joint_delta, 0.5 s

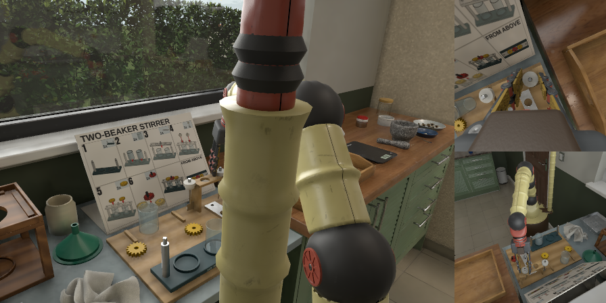R joints 1 20 16 68 6 56 -10, 781 7 136, 34 7 -94, 11 -99 -3, 36. Torso joints 41. Base. Camera -194 260 601, 89 -25 -38, -25 -97 4

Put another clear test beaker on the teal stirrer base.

R500500500500500501500515 B500500500
